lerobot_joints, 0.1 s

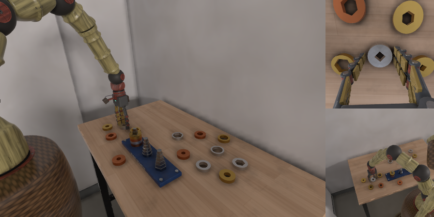R joints -15 32 34 84 0 30 29, 600 149 24, 0 0 -100, 25 97 0, 67. Torso joints 324. Base. Camera 3 -643 533, 70 58 -41, 62 -79 -6
{"j1.pos": -14.6, "j2.pos": 31.7, "j3.pos": 34.0, "j4.pos": 83.8, "j5.pos": 0.1, "j6.pos": 30.2, "j7.pos": 28.7, "grip.pos": 51, "t1.pos": 324.3, "forward.pos": 0.0, "left.pos": 0.0, "turn_left.pos": 0.0}

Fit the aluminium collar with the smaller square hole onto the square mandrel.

{"j1.pos": -14.6, "j2.pos": 31.7, "j3.pos": 34.0, "j4.pos": 83.9, "j5.pos": 0.2, "j6.pos": 30.2, "j7.pos": 28.7, "grip.pos": 30, "t1.pos": 324.3, "forward.pos": 0.0, "left.pos": 0.0, "turn_left.pos": 0.0}
